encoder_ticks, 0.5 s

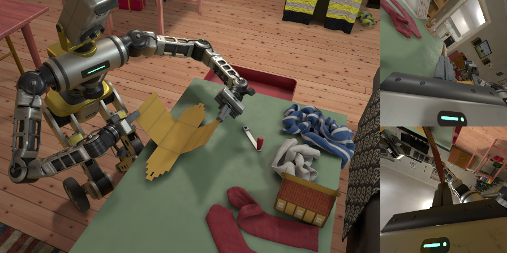R joints 38 34 -39 114 -57 63 -93, 329 15 854, -31 95 -10, -74 -31 -60, 1. L joints 55 63 -60 81 -11 53 -56, 542 238 844, 39 -92 0, -72 -30 63, 1. Torso joints 192. Base. Camera 1144 -462 1663, -54 49 -68, 67 74 0
2483,2436,1602,3344,1397,2766,989,1,2673,2769,1369,2970,1920,2653,1406,1,192,0,0,2048

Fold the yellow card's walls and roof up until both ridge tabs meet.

2630,2354,1518,3139,1445,2827,1233,0,2560,2872,1445,3179,1949,2549,1061,0,193,0,0,2048
